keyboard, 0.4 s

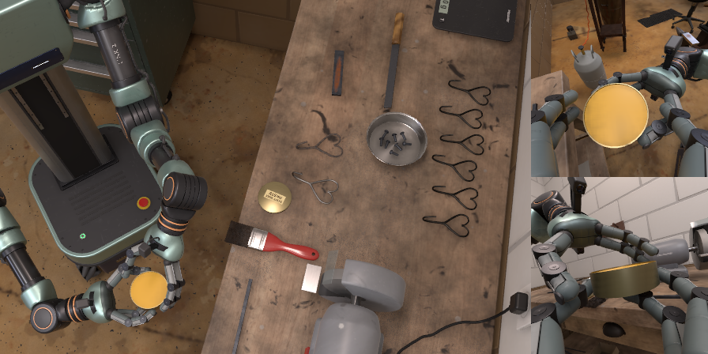R -273 1287 315, 94 -28 18, 23 14 -96, 51, tips 0 -38 145, 12 51 146, -12 10 141. L -269 1261 313, -39 64 -66, -80 11 59, 102, tips 0 60 146, 12 -59 147, -12 -59 147. Camera 1386, -2 91 41, 100 2 0

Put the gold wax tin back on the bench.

R> x15 L> x36 thumb 0 -17 0 middle 0 30 -1
